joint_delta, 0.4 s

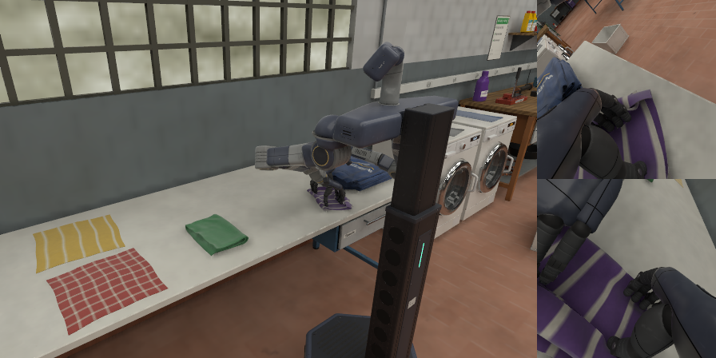R joints 56 41 -69 78 69 -78 -63, 485 -207 818, -1 -3 -100, 32 95 -3, 60, tips 15 13 125, 21 88 125, 4 87 125, -12 82 122, -28 85 110. L joints 5 71 -109 76 110 -36 -54, 350 -143 820, -2 -7 -100, 33 94 -7, 57, tips 15 -8 124, 21 -80 125, 4 -80 125, -12 -81 122, -28 -83 109. Torso joints 601. Base. Camera -675 1063 1611, 72 -57 -40, -62 -79 0

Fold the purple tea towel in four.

R491502500496498503506515t500492500i501506500m500508500r500508500l501505499 L509496499502500497493528t501515499i500488499m500486500r500491500l500495500
